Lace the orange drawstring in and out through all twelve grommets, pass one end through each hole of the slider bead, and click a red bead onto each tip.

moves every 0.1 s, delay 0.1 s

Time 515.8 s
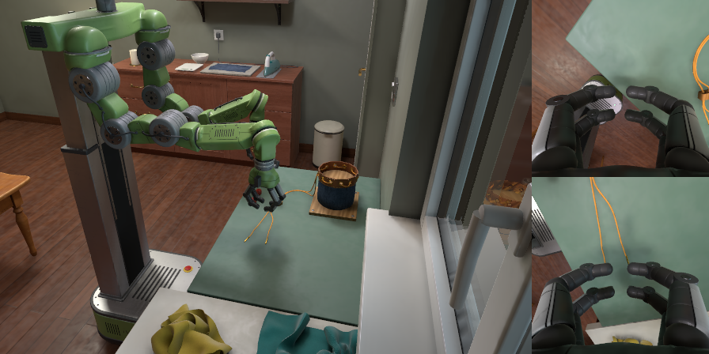C529 R502677522500600500589500455017t519483630i518517631m482516630r482484631e427616543 L495684620500600500551500414012t519514631i518486631m482486630r482514630e425648644

R481529504
R478536505
R478537505
R482532504
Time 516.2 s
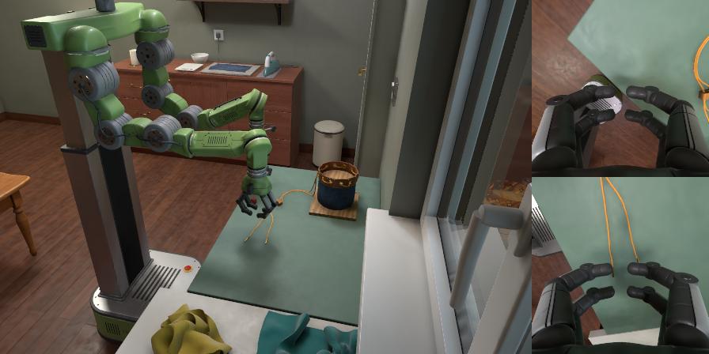C529 R495687524500600500589500455017t519483630i518517631m482516630r482484631e420623544 L494684621500600500551500414012t519514631i518486631m482486630r482514630e425648644

R489525503
R495519502
R498512501
R499505500
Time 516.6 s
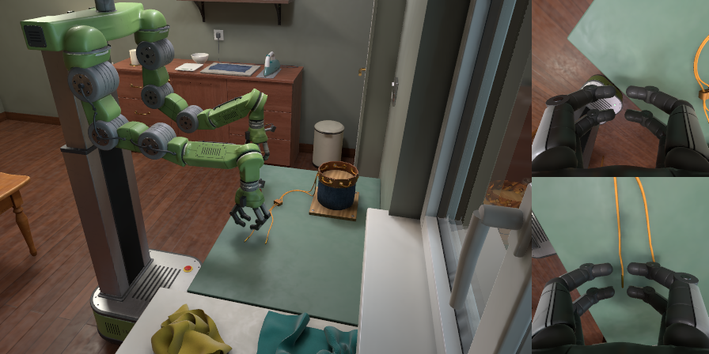C529 R490698525500600500589500454017t519483630i518517631m482516630r482484631e416629546 L494684621500600500551500414012t519514631i518486631m482486630r482514630e425648644

Re499511501
Re499510501
hold
hold
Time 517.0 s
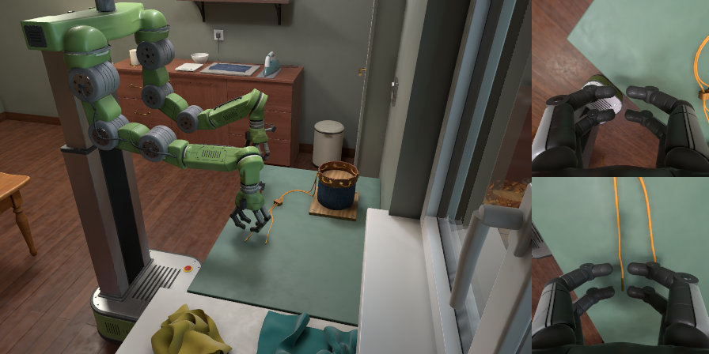C529 R490699525500600500589500454017t519483630i518517631m482516630r482484631e416631546 L494684621500600500551500414012t519514631i518486631m482486630r482514630e425648644

R499500500
hold
hold
hold
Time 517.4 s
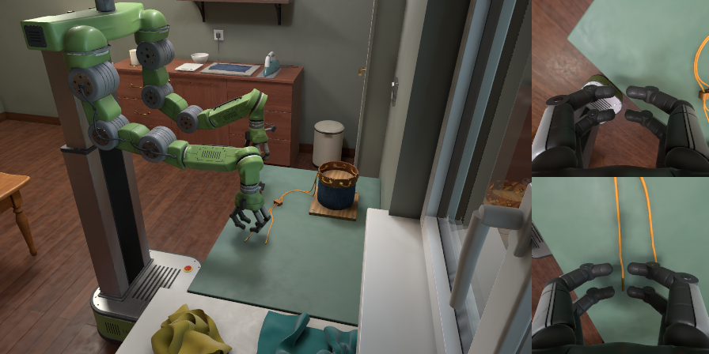C529 R490700525500600500589500455017t519483630i518517631m482516630r482484631e416631546 L494684621500600500551500414012t519514631i518486631m482486630r482514630e425648644

R500506499
R500514497
R500515497
R500512498500500499500
